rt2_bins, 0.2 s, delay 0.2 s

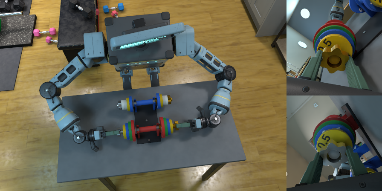R 489 -177 885, -1 100 1, -41 0 -91, 45. L 490 166 885, 1 -100 0, -43 0 -90, 45. Base. Camera 982 -53 2151, -49 3 -87, 11 99 -2

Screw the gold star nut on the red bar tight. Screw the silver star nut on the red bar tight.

0 128 128 128 129 127 128 173 128 128 128 128 129 128 173 128 128 128
